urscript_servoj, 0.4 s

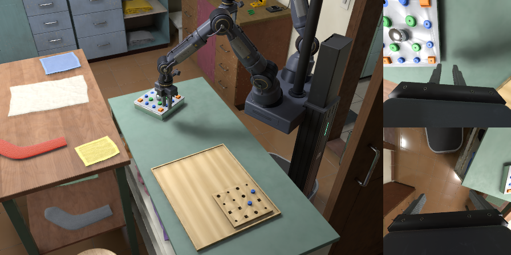R joints -33 32 5 75 -19 86 41, 446 -1 309, 0 0 -100, 0 100 0, 110. L joints 17 28 -34 89 3 51 42, 382 532 98, 1 0 -100, -100 0 -1, 27. Torso joints 562. Base. Camera -691 1522 1157, 52 -57 -64, -74 -67 -1
servoj([-0.5767, 0.5588, 0.0923, 1.3145, -0.3238, 1.4976, 0.7215]) # right
rq_move(0) # right
servoj([0.3054, 0.4970, -0.6003, 1.5570, 0.0475, 0.8969, 0.7346]) # left
rq_move(192) # left
set_torso([0.562])
set_base([0.000, 0.000, 0.0000])

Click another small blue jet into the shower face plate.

servoj([0.4558, 0.3353, -0.6164, 1.7481, 0.0208, 0.8186, 0.4627]) # left
set_base([0.000, 0.000, -0.0001])
